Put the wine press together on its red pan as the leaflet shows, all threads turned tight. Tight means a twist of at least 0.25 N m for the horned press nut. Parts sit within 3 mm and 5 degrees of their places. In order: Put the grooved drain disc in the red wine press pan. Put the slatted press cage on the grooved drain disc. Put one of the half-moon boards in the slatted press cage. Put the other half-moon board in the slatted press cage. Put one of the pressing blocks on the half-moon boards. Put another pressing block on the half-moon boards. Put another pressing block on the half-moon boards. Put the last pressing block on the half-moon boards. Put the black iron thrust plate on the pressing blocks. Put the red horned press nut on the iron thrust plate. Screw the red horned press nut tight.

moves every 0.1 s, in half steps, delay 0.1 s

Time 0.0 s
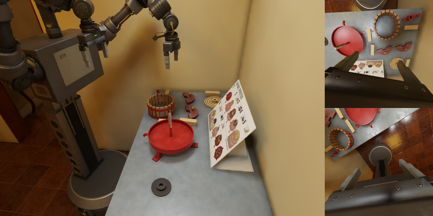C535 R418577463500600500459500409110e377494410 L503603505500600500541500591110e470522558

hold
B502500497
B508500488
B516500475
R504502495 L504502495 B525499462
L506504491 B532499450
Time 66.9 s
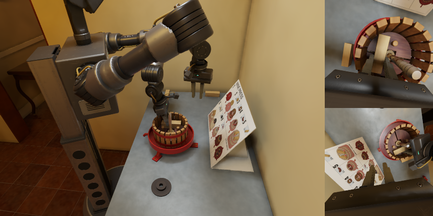C535 R528615436500600500407500537023e510528379 L494665454527596496485500401029e490567506

hold
hold
hold
hold
hold
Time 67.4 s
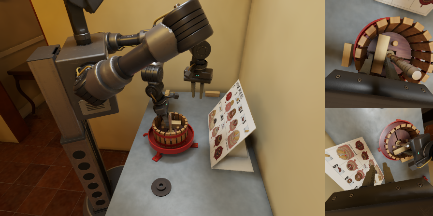C535 R528615436500600500407500537023e510528379 L494665454526596496485500401034e490567506

hold
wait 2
L500484500
L500464500
L500432500
L498408501
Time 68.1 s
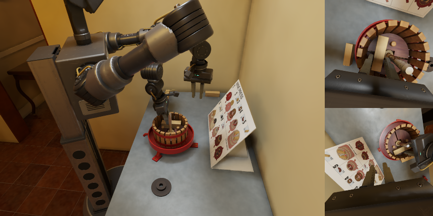C535 R528615436500600500407500537023e510528379 L494658454527596496485500401034e489561507

L498390501
L502392506500500500516
L518424527502502499500
L538462554503502498500e496466554
L557502578505502496500
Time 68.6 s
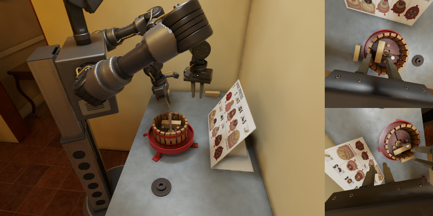C535 R527615436500600500407500537023e510528379 L497637459528596497484501401050e486546516

R501502504500498500527 L565522589504502495500
R495508514500488500500 L565534591504502495500
R485518527503476500500 L563534593505502494500
R471536547507454500500 L563532593505502494500
R458550567512436499500 L563532593505502494500
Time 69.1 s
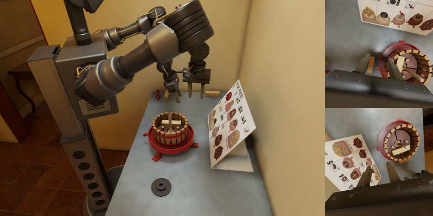C535 R525619441500600503402499521050e512530382 L513644482532595500483506402050e488551535

R452558579512424499500e526528551 L565534591505502494500
R449562582513420500500e525530559 L565534591505502494500
R446562581512420503500 L563532593504502492500
R446562581512420506500 L562532591504502492500e489524561
R446560581512420506500 L565532591e488524554
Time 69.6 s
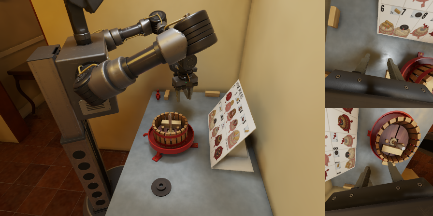C535 R512634461494599511411499454050e518538397 L529653505537593503481511402050e486558553

R445562580510420507500 L564532590504500495500
R444566578509420508500 L557530582504500495500
R447570576507422510500 L548524569504502492500
R453580566507432510500 L534516552
R458590557506440508500 L523510533
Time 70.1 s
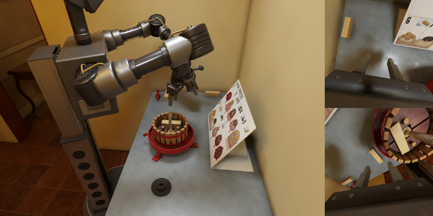C535 R498651480479597509459499409050e521552420 L542660524541591506481515403050e483564563

R467600543505454506500 L512504516
R477602530504466505500
R488592517502480503500e494564545 L500500500502500499500
R495572506
R498548501
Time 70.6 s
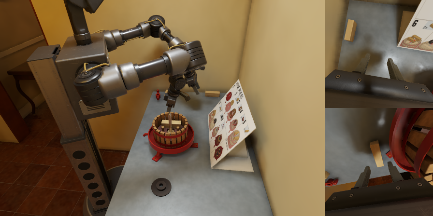C535 R493675487473596504485500401050e519569434 L544660526542591506481515403050e483565564

R499532498 L499500498
R502518499
R502514499
R500508500
hold
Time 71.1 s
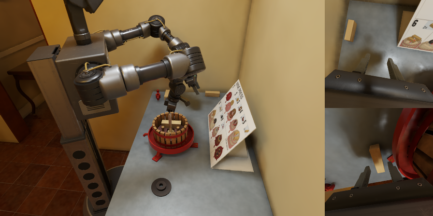C535 R493680487473596505485500401050e519574435 L544660526542591506481515403050e483565563

hold
hold
R501508502
R504520502499500498500
R501534502
R501540502
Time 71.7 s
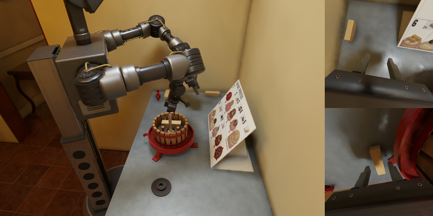C535 R493684487474596504484500401050e519576436 L544660526542591506481515403050e483565563

R500534500
R502522499
R502510499
R500504500
hold
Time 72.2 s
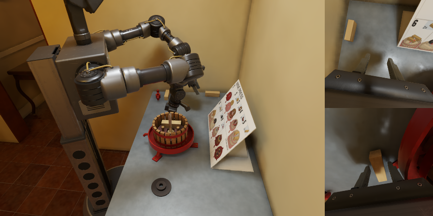C535 R494689487474596504485500401050e518581437 L544660526542591506481515403050e483565563

R500500500500500500460
R500500500500500500460
R500500500500500500460
R500500500500500500467
hold
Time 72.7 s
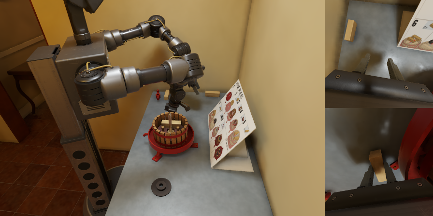C535 R494689487474596504485500401029e518581437 L544660526542591506481515403050e483565563

hold
R499482498 L508504511
R499462498 L518510527502500499500
R501428492 L533518550502500496500
R501404484 L547524568502502496500
R501386479 L557528585504502495500
R501384472 L561530587502502493500e494546522
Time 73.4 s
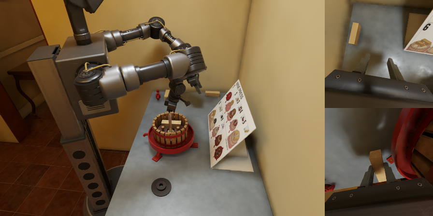C535 R494674485474597504484500401029e520566432 L551664537543590507481517403050e481570567

R500386467 L561532587504500492500e495550516
R501386462 L560534588504500492500
R501392452 L559530584504502492500
R503402438 L554528577502502493500e499552496
R503412422 L541530557e502554489
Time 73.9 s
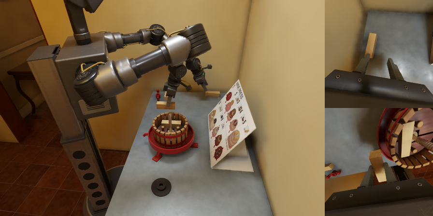C535 R494646475474597504484500401029e519545416 L566673559548587509481521404050e481582568

R506424410 L525534536502500496500
R505438398e482450393 L512528516
R505454388e478460389 L504522505
R505476385 L502516499
R505500388 L500514497
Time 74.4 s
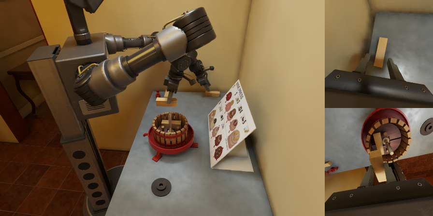C535 R496630451474597505484501401029e515533388 L571680566550586510481522404050e481590565

R504540414
R503572445 L500502500
R502576476498498501500
R500560493e517536509
R500538500e511522514
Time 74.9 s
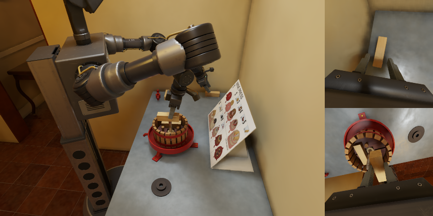C535 R497643435473596504485500401029e518543379 L571681566550586510481522404050e481591565

R498522501
R499516498
R500514500
hold
hold
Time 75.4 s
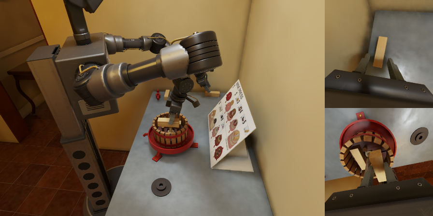C535 R497648435474596504485500401029e520547381 L571681566550586510481522404050e482591565

hold
hold
R499500498
R500508500
R501520502
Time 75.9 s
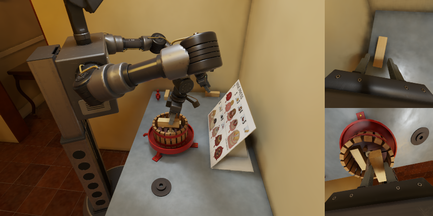C535 R497648435474596504485500401029e520547381 L571681566550586510481522404050e482591565

R501538502
R501556502
R500562500
R500556500
R500542500
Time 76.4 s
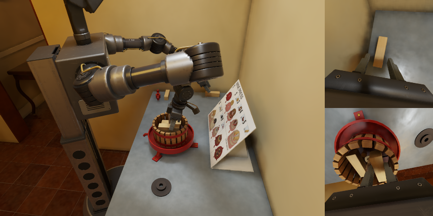C535 R497660436473596504485500401029e523557383 L571681566550586510481522404050e482591565

R499530498
R500516500
hold
R500500500
hold
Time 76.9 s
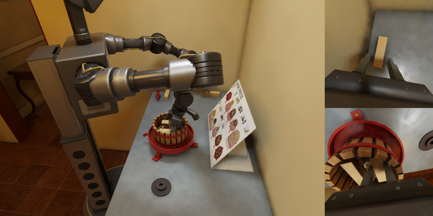C535 R497665436474596504485500401029e524561384 L571681566550586510481522404050e482591565

hold
R500500500500500500510
R500500500500500500505
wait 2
R498500501
hold
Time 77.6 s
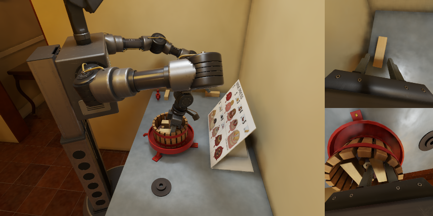C535 R497665436474596504485500401034e524561384 L571681566550586510481522404050e482591565

hold
hold
R500484500e497482500 L501510502
R500464500e492464496 L502520503
R502432499500502500500 L500534503
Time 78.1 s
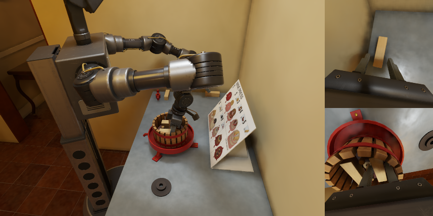C535 R497663436474596504485500401034e523558384 L571682566550586510481522404050e482593564

R504410492499508498500 L500540503
R512398473497526492500 L500534500
R520402450495542486500 L500524497500498500460
R526410435495554484500e439428411 L500508500502498499460
R529412430492558483500 L499502498500500500460
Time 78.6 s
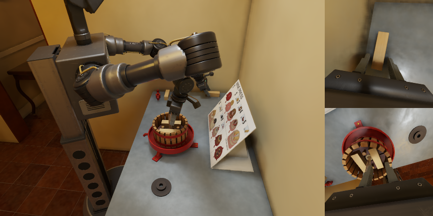C535 R500641429481598507465500406034e513540368 L571690567550586510482522404050e482599560

R528412428489558483500 L500498500500500500460
R528414431486558485500 L500500500500500500467
R525424438487552487500e446468446
R523436447488544491500e460482460
R518454464491532494500
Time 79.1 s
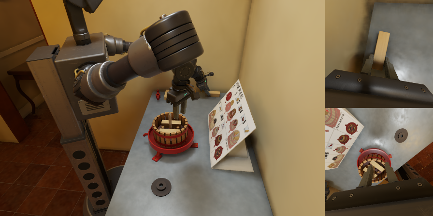C535 R507620412498600504425501433034e498529351 L571689566550586510481522404031e482599560

R513472477493520498500
R506488491496508498500
R503496498
hold
hold
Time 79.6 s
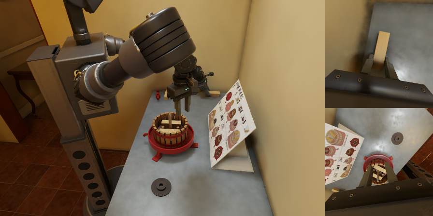C535 R509615408500600500418500443034e496527350 L571689566550586510481522404030e482598561

hold
hold
hold
R502500503
hold
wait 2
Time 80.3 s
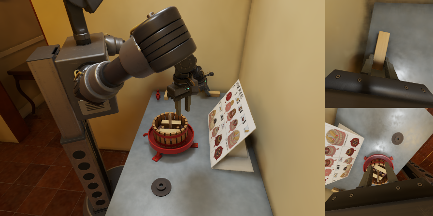C535 R509615408500600500418500443034e496527350 L571689566550586510481522404030e482598561

L498490501
L496474495501502502500
L485452471498512501500
L468440441496522501500
L453436418496530501500
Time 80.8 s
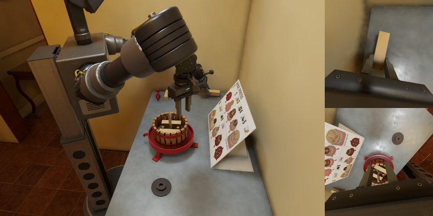C535 R510615408500600500418500443034e496527350 L568682561550586506474522406030e481590568

L447444407494534502500
L447448404495536504500
L447450404495536504500
L446448403495536504500
L446450403495536504500
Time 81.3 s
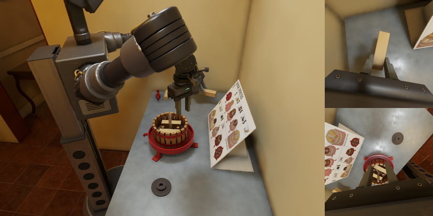C535 R510615408500600500418500443034e496527350 L556668537548587488447518417030e477576575

L443452402495536504500
L442456401494536505500
L441460399495538506500e505462486
L442464398496540505500e510466477
L442464398496538505500e511466474
